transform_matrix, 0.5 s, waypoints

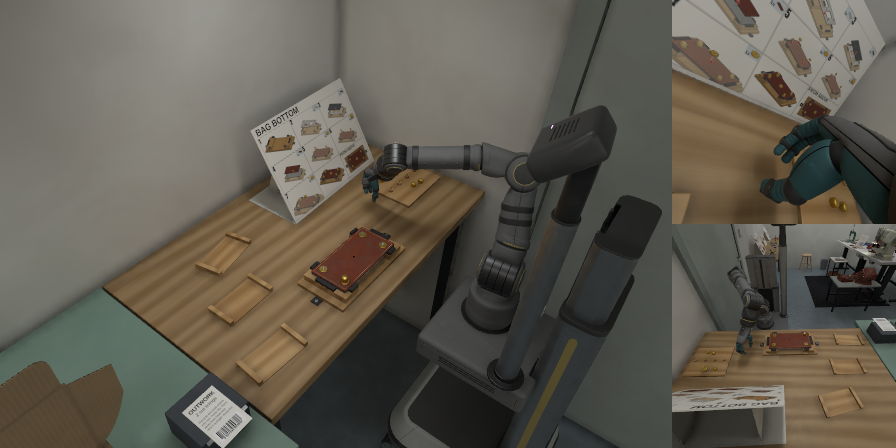R 483 -20 83, 0 0 -100, 84 -54 0, 29, tips 13 18 104, 20 60 105, 5 60 105. Base. Camera -179 1008 1006, 46 -60 -65, -79 -62 1
matrix: 0.541 0.841 -0.002 0.483 0.841 -0.541 0.003 -0.020 0.001 -0.003 -1.000 0.083; gripper: 0.029; thumb: 0.013 0.018 0.104; index: 0.020 0.060 0.105; middle: 0.005 0.060 0.105
base: 0.000 0.000 0.000

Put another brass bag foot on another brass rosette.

matrix: 0.107 0.994 0.006 0.548 0.994 -0.107 0.000 -0.172 0.001 0.006 -1.000 0.052; thumb: 0.012 0.019 0.104; middle: 0.005 0.061 0.105
